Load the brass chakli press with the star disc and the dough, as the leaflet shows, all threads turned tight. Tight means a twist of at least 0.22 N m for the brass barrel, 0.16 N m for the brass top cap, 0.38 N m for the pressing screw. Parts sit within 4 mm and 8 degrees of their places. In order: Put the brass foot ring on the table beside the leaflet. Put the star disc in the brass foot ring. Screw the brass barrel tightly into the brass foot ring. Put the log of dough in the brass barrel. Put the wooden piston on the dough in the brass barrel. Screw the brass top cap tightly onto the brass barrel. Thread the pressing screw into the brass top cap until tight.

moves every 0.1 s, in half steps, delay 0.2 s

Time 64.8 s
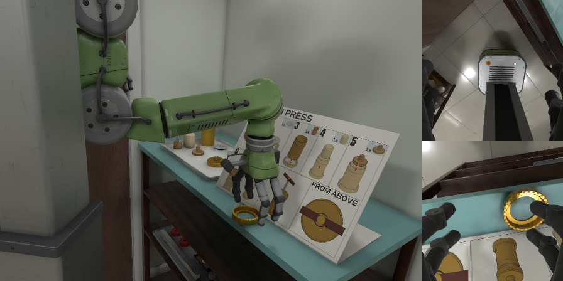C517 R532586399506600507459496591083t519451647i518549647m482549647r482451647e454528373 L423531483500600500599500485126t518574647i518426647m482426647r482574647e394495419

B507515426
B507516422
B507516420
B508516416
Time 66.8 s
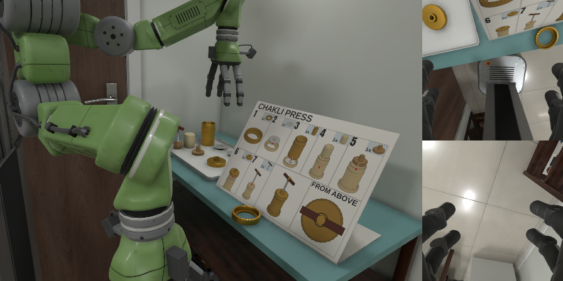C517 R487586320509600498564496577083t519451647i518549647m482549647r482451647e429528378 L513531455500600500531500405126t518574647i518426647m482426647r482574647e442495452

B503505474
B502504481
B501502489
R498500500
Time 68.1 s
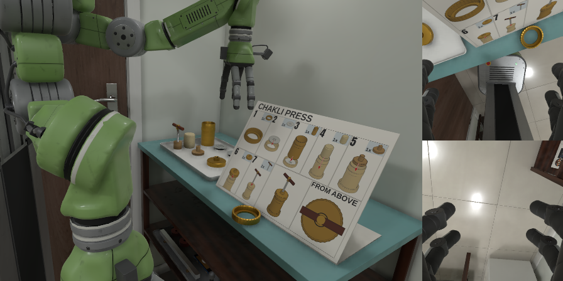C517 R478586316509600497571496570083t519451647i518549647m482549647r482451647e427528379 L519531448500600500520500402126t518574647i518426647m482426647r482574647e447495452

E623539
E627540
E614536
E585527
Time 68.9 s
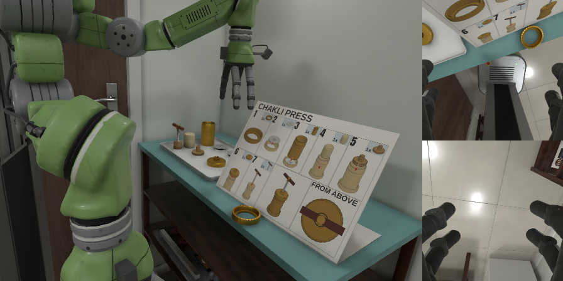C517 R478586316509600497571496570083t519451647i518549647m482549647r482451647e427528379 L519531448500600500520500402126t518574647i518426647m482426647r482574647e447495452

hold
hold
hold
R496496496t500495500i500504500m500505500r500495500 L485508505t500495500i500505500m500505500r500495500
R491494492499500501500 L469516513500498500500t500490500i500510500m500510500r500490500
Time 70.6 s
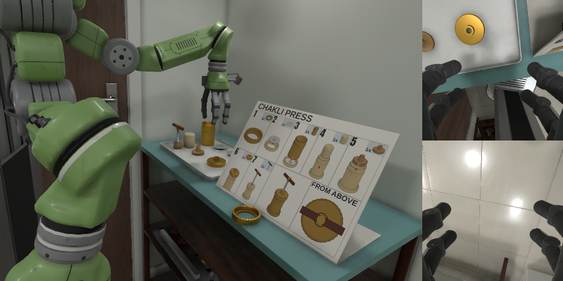C517 R459583300475594476573534559092t519446647i518554647m482554647r482447647e429528377 L507556495500600499537499407071t518546647i518458647m482458647r482542647e439509462

R444466451469506534500 L525546594501490499500t500496499
R444456448466506537500 L531548594501490499500t500497500
R450448448463504537500 L535550589503490500500t500497500
R456442451463504537500 L541554582504490498500
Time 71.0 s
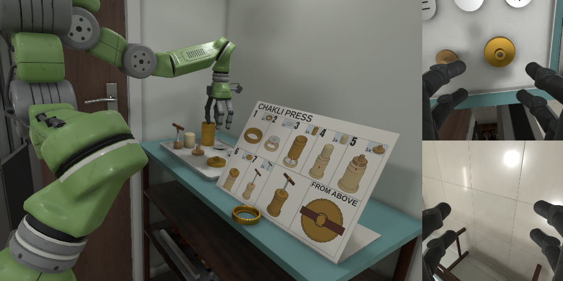C517 R446576290453578459563563546092t519446647i518554647m482554647r482447647e429528376 L512566515499600498544499410066t518543646i518460647m482460647r482540647e449511472

R463436455462502535500 L549558570503492497500
R470432456462500535500 L556560557503492497500
R477426460460496534500 L555556537503492497500
R487422464460494534500 L550548519503494497500
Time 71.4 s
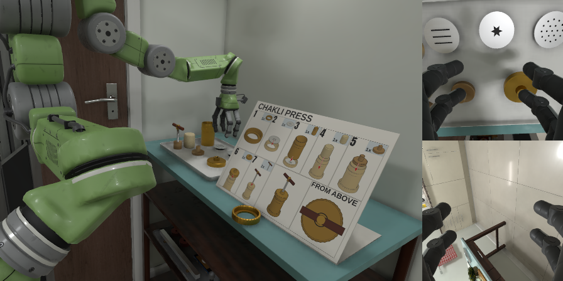C517 R438562280436550442545586525092t519446647i518554647m482554647r482447647e429529375 L521579531499600499550500413065t518541646i518460647m482460647r482540647e462509484

R496420469459494533500 L533538506
R505418472459492533500 L515528498501498499500
R512418478460490531500 L505514494
R521418484460488531500 L501502496
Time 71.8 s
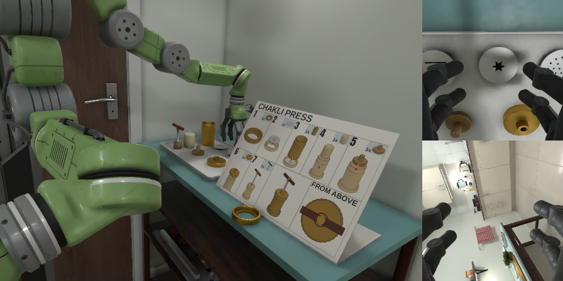C517 R437544273431515429522598499092t519446647i518554647m482554647r482447647e429530374 L528588534499600499553500415065t518541646i518460647m482460647r482540647e469507489

R531416490459486530500
R539418496459484530500
R547422502459482530500
R554424509460482531500
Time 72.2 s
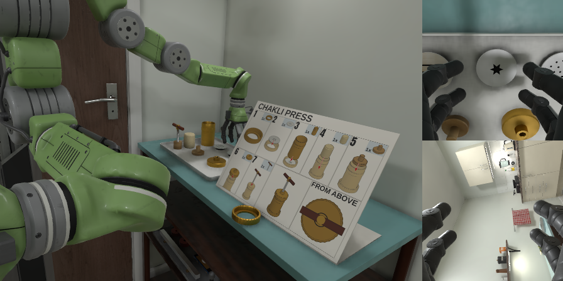C517 R444525271439479424502596472092t519446647i518554647m482554647r482447647e428530373 L529589533500600500553500415065t518541646i518460647m482460647r482540647e469507488

R561428516462480530500
R566434523460478528500
R571440530460476528500
R575446537462474530500
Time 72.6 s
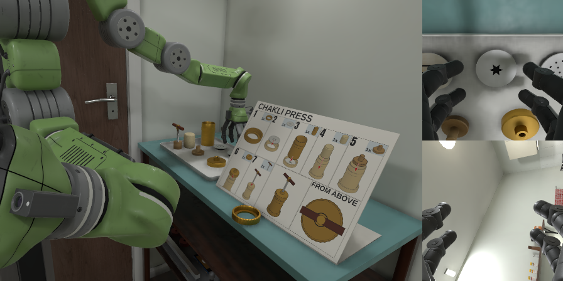C517 R457509274457446427489583445092t519446647i518554647m482554647r482447647e428531371 L529589533500600500553500415065t518541646i518460647m482460647r482540647e469507488

R581452545463474531500
R584460551464472530500
R586468558464470530500
R587476565464470530500
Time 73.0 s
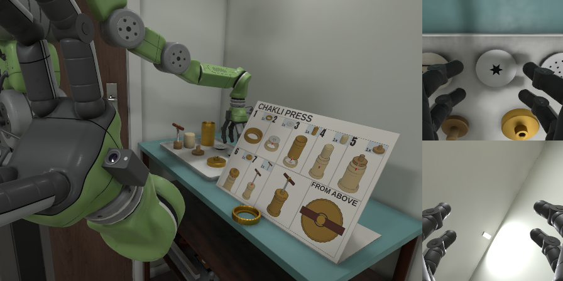C517 R475498284484422439486563424092t519446647i518554647m482554647r482447647e428531371 L529589533500600500553500415065t518541646i518460647m482460647r482540647e469507488

R588486570464470530500
R586496574466468531500
R584506580466468531500
R580514585466468531500
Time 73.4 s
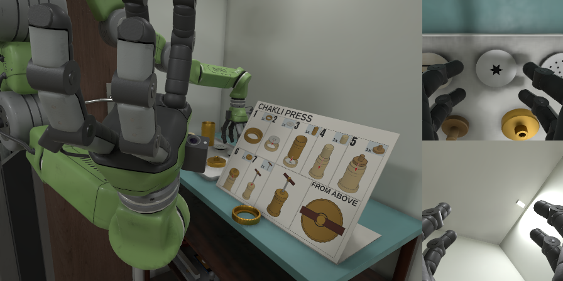C517 R495494299513409460493539408092t519446647i518554647m482554647r482447647e427532370 L529589533500600500553500415065t518541646i518460647m482460647r482540647e469507488

R578524589467466532500
R573532592467466532500
R567542595467466532500
R560550597469466534500
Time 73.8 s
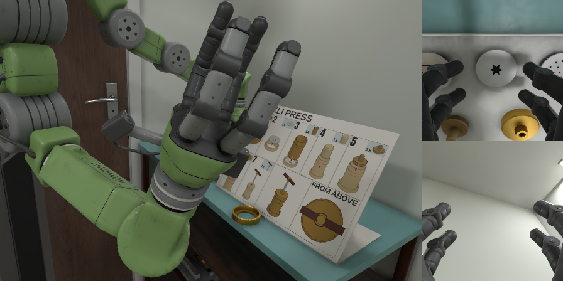C517 R513499319540409488510517402092t519446647i518554647m482554647r482447647e427532368 L529589533500600500553500415065t518541646i518460647m482460647r482540647e469507488

R555560600467466535500
R548568599467466535500
R538576598470466535500
R532582598470468535500
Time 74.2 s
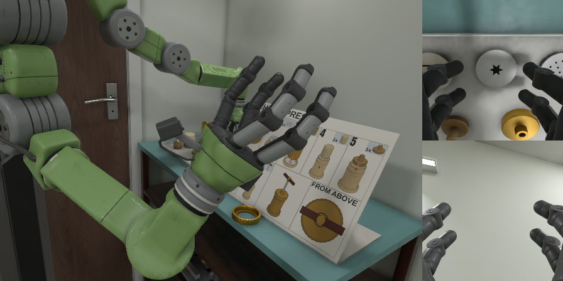C517 R526511341560422519531500405092t519446647i518554647m482554647r482447647e427533368 L529589533500600500553500415065t518541646i518460647m482460647r482540647e469507488

R522590597470468535500
R513594591470466535500
R503600588469466537500
R496604584469468537500
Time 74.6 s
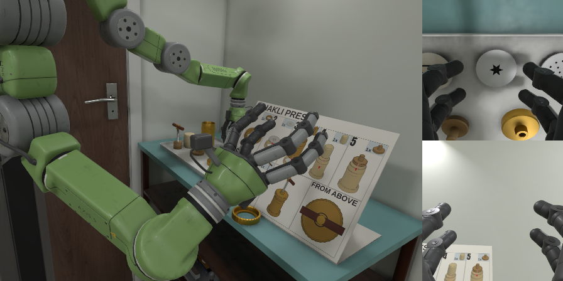C517 R532531362569445548553492416092t519446647i518554647m482554647r482447647e427533366 L529589533500600500553500415065t518541646i518460647m482460647r482540647e469507488

R487602573470470532500 L499498499
R481598564471472531500
R477592555473474529500
R475586548476478526500
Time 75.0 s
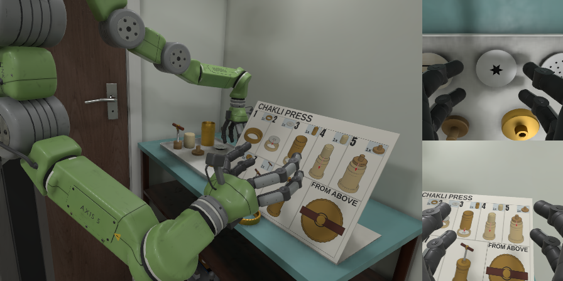C517 R530553379565474571572491431092t519446647i518554647m482554647r482447647e428533365 L529589533500600500553500415065t518541646i518460647m482460647r482540647e469507488

R473578541478480523500
R472572534480482522500
R473564527482484519500
R475558521484486518500
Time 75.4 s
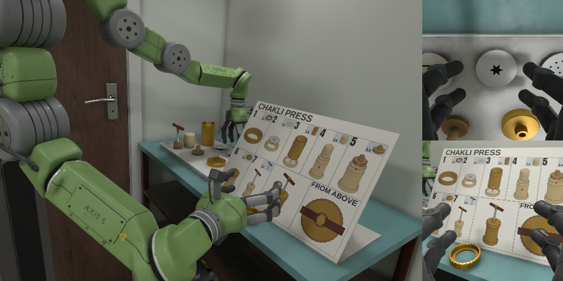C517 R524571389556498583582494444092t519446647i518554647m482554647r482447647e428534364 L529589533500600500553500415065t518541646i518460647m482460647r482540647e469507488

R478550518486488515500
R481542515489490512500
R483534512490492510500
R488528508490494507500
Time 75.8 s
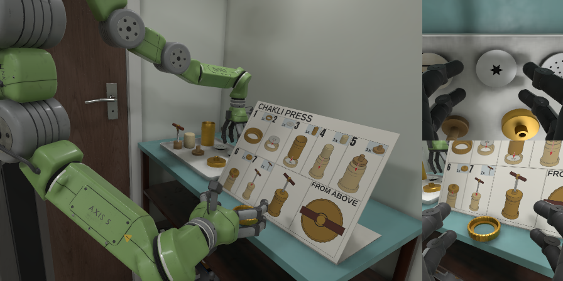C517 R519583394548511587587499451092t519446647i518554647m482554647r482447647e429534363 L529589533500600500553500415065t518541646i518460647m482460647r482540647e469507488

R492522506493496505500
R496516504497496503500
R497508503
hold
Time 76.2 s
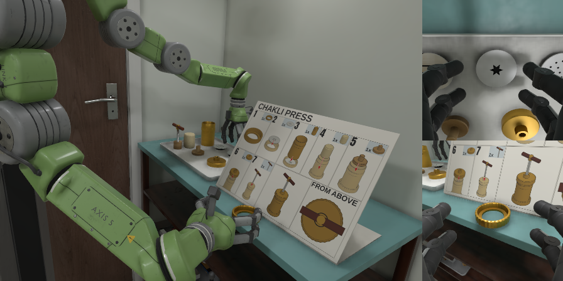C517 R518588395545517588589500455092t519446647i518554647m482554647r482447647e430534362 L529589533500600500553500415065t518541646i518460647m482460647r482540647e469507488

R499500499
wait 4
L497496497
hold
hold
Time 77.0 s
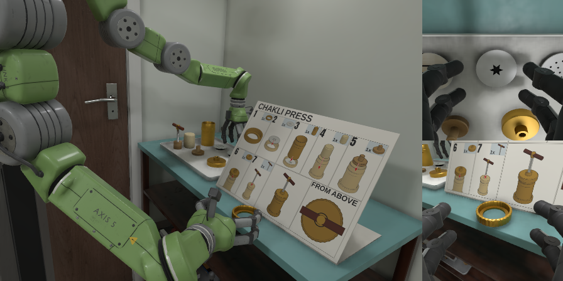C517 R518588396544518588589500455092t519446647i518554647m482554647r482447647e430534362 L529588533500600500553500415065t518541646i518460647m482460647r482540647e469507488

hold
L500514494
L502530491
L502536491
L501530496
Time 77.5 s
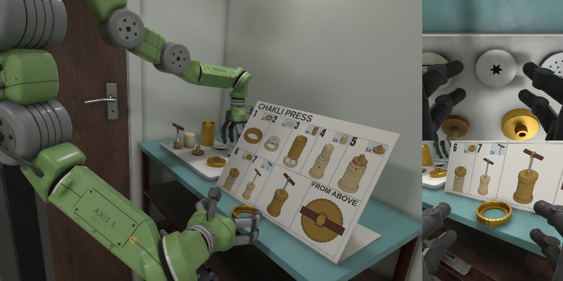C517 R518588396544518588589500455092t519446647i518554647m482554647r482447647e430534362 L529591533500600499553500415065t518541646i518460647m482460647r482540647e470508488

L498526496
L499520499
L499510499
hold
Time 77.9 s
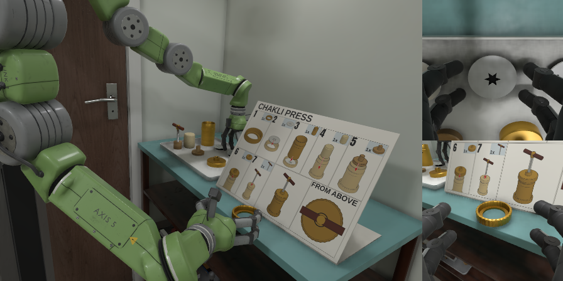C517 R518588396544518588589500455092t519446647i518554647m482554647r482447647e430534362 L529597532500600499553500415065t518541646i518460647m482460647r482540647e471508489

hold
Lt500495500i500505500m500505500r500495500
hold
Lt500495500m500505500r500495500
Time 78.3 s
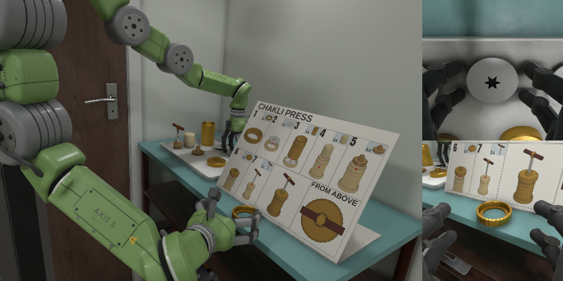C517 R518588396544518588589500455092t519446647i518554647m482554647r482447647e430534362 L529598532500600500553500415065t518541646i518459647m482459647r482540647e471508489

Lt500495500i500505500m500505500r500495500
Lt500495500i500505500m500505500r500495500
Lt500495500i500505500m500505500r500495500
Lt500495500i500505500m500505500r500495500
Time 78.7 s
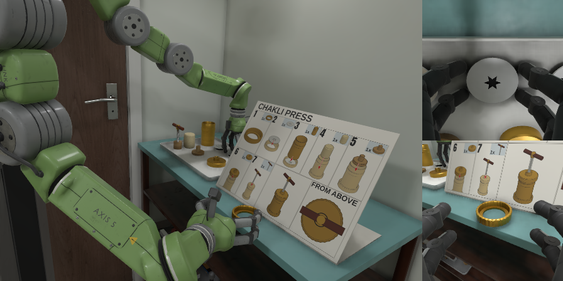C517 R518588396544518588589500455092t519446647i518554647m482554647r482447647e430534362 L529598532500600500553500415053t518534646i518465647m482465647r482534647e471508489

Lt500500501i500505500m500505500r500494500
Lt500499500i500501500m500502500r500498500
Lt500494498i500509498m500509498r500491498
Lt500487497i500516496m500516496r500484496
Lt500485496i500522494m500522494r500479494
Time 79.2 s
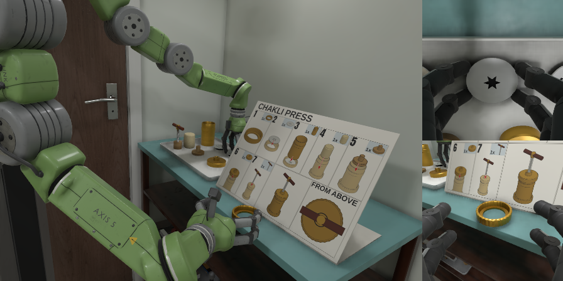C517 R518588396544518588589500455092t519446647i518554647m482554647r482447647e430534362 L529598532500600500553500415048t518531647i518467647m482468647r482531647e471508489

L499492499r500480494
L499482499i500520495
L493466499
L484452496
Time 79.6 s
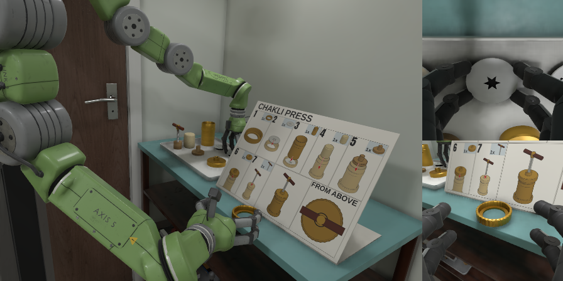C517 R518588396544518588589500455092t519446647i518554647m482554647r482447647e430534362 L529598532500600500553500415044t519529646i518469646m482470646r482529647e471508489

L473434488
L461420475
L456414456
L457418438
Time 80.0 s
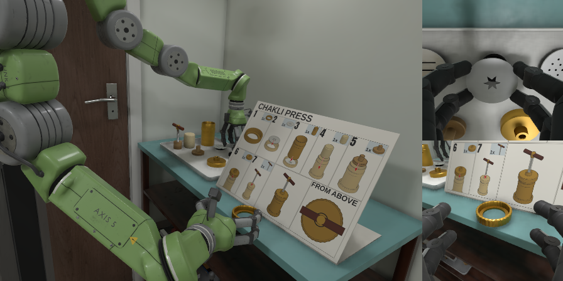C517 R518588396544518588589500455092t519446647i518554647m482554647r482447647e430534362 L526587531500600500553500415044t519529646i518469646m482470646r482529646e463511484

L460430419
L467442406
L472456398
L477468392
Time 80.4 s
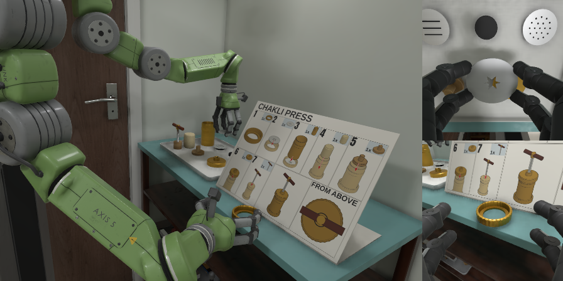C517 R518588396544518588589500455092t519446647i518554647m482554647r482447647e430534362 L517571517501600500553500415044t519529646i518469646m482470646r482529646e451512472

L481478388499500501500
L486484386
L490492387
L493498384
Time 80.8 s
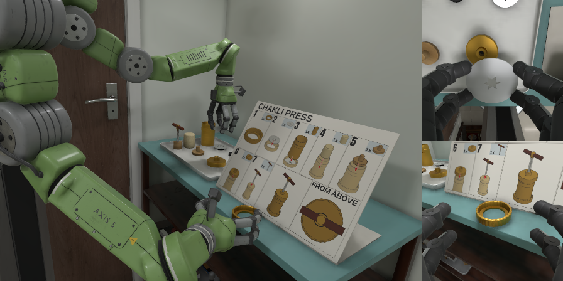C517 R518588396544518588589500455092t519446647i518554647m482554647r482447647e430534362 L513564495501600501553500415044t519529646i518469646m482470646r482529646e442513461

L495504384
L500510385
L503514385
L507518387
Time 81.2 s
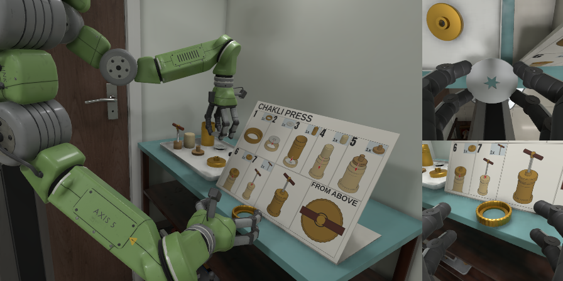C517 R518588395544518588589500455092t519446647i518554647m482554647r482447647e430534362 L512564471500600501553500415044t519529646i518469646m482470646r482529646e437515456

L511524388
L514528390
L518534392
L524538394
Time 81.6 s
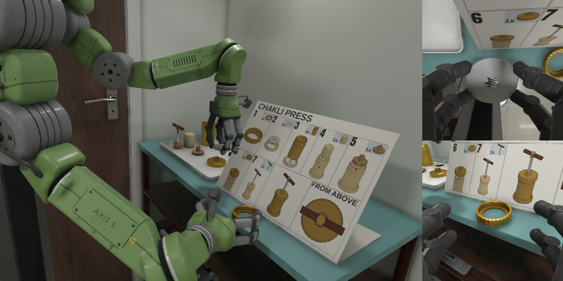C517 R518588395544518588589500455092t519446647i518554647m482554647r482447647e430534362 L514568447500600501553501415044t519529646i518469646m482470646r482529646e438518452

L530546403
L539552411
L544554429
L545550452
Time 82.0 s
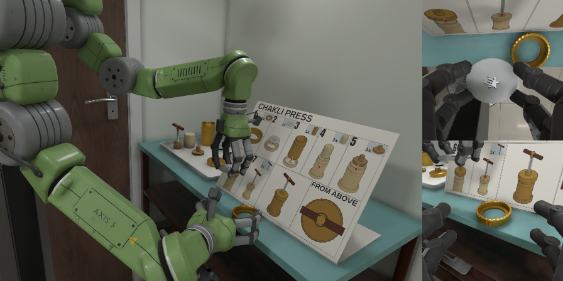C517 R518588395544518588589500455092t519446647i518554647m482554647r482447647e430534362 L519577426500600501553501415044t519529646i518469646m482470646r482529646e447520446

L536542473
L524532489
L510522498
hold
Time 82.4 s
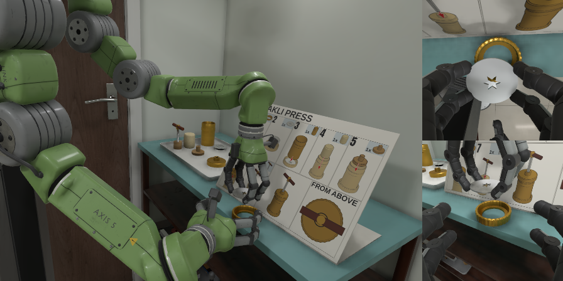C517 R518588395544518588589500455092t519446647i518554647m482554647r482447647e430534362 L528587417499600501553501415044t519529646i518469646m482470646r482529646e456520442

hold
hold
L500500500
Li501520495m501520494r501481494
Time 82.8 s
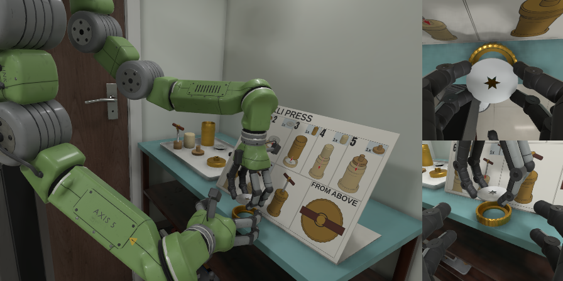C517 R518588395544518588589500455092t519446647i518554647m482554647r482447647e430534362 L529589417500600500553500415044t519529646i518469646m482470646r482529646e456521442

hold
Li501520495m501520494r501481494
Li501520495m501520495r501481495
L497498503t499486496i501520495m501519495r501481495
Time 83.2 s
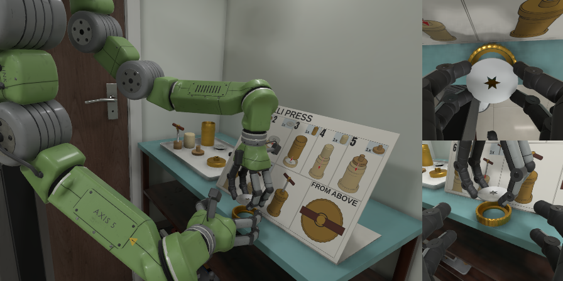C517 R518588395544518588589500455092t519446647i518554647m482554647r482447647e430534362 L529589417500600500553500415044t519529646i518469646m482470646r482529646e456521442

Li501520495m501519495r501481495
L497500503i501520495m501520495r501481494
Li501520495m501520495r501481494
Li501520495m501520495r501481494
L497500500i501520495m501520495r501481495
